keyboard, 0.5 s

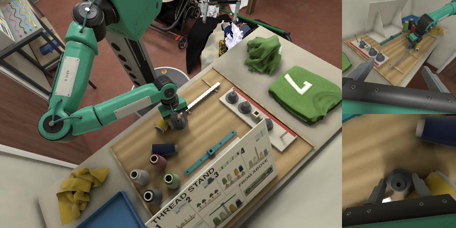R -91 737 312, 12 95 -28, -91 -1 -42, 60. L 110 517 659, -25 41 -88, -95 6 30, 110. Camera 769, -15 89 43, 99 17 0

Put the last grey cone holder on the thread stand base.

R> f1 L> a1
